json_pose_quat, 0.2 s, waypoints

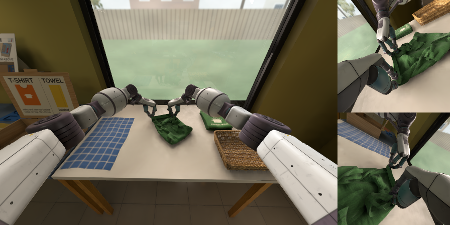R 958 -33 51, 2 7 -100, 37 93 7, 0, tips 15 46 153, 31 58 153, 5 69 157. L 962 138 44, 1 -6 -100, -34 94 -6, 0, tips 23 -50 153, 39 -63 155, 6 -61 154. Base. Head 0 35. Camera 233 0 581, 82 0 -57, 0 -100 0
{"right": {"position": [0.958, -0.033, 0.051], "rotation": [0.002, 0.189, 0.981, 0.035], "gripper": 0.000, "thumb": [0.015, 0.046, 0.153], "index": [0.031, 0.058, 0.153], "middle": [0.005, 0.069, 0.157]}, "left": {"position": [0.962, 0.138, 0.044], "rotation": [0.000, 0.175, -0.984, 0.032], "gripper": 0.000, "thumb": [0.023, -0.050, 0.153], "index": [0.039, -0.063, 0.155], "middle": [0.006, -0.061, 0.154]}, "base": [0.000, 0.000, 0.000], "head": [0.000, 0.609]}

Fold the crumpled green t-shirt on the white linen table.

{"right": {"position": [0.963, -0.039, 0.039], "rotation": [0.007, 0.201, 0.979, 0.031], "thumb": [0.024, 0.072, 0.143], "index": [0.028, 0.043, 0.147], "middle": [0.007, 0.054, 0.150]}, "left": {"position": [0.964, 0.141, 0.034], "rotation": [-0.002, 0.171, -0.985, 0.025], "thumb": [0.025, -0.072, 0.143], "index": [0.029, -0.046, 0.147], "middle": [0.007, -0.053, 0.150]}}
